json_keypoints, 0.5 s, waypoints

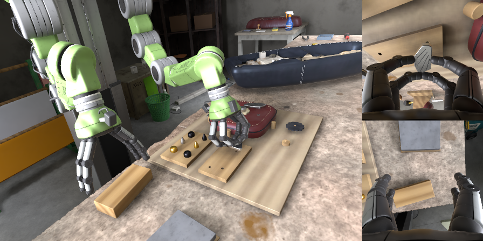R 482 -322 135, 31 -9 -95, -10 -99 7, 126, tips 18 -74 147, 18 74 147, -18 74 147, -18 -74 147. L 622 -5 56, 35 -10 -93, 27 96 0, 27, tips 19 21 131, 18 -21 131, -18 -6 130, -18 5 130. Base. Camera 899 -543 472, -59 66 -47, 78 61 -12
{"right": {"points": [444.3, -310.7, 248.3, 489.0, -249.4, 130.0, 474.8, -394.5, 139.8], "thumb": [18.4, -73.8, 146.7], "index": [18.4, 73.7, 146.7], "middle": [-18.4, 73.7, 146.7], "ring": [-18.4, -73.7, 146.7]}, "left": {"points": [580.4, 7.2, 167.8, 628.5, 18.0, 55.9, 616.0, -27.0, 55.9], "thumb": [18.7, 21.4, 130.8], "index": [18.4, -21.3, 130.6], "middle": [-18.4, -6.3, 129.8], "ring": [-18.4, 5.4, 129.9]}, "base": [0.0, 0.0, 0.000]}

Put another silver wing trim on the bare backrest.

{"right": {"points": [443.9, -310.7, 248.5, 488.5, -249.6, 130.1, 474.3, -394.6, 140.0]}, "left": {"points": [563.3, 72.4, 208.9, 609.4, 76.0, 97.1, 600.9, 45.5, 97.1], "thumb": [18.8, 13.6, 127.2], "index": [18.4, -8.3, 125.7], "middle": [-18.4, 2.8, 125.0], "ring": [-18.4, -2.5, 125.0]}, "base": [0.1, 0.0, 0.000]}
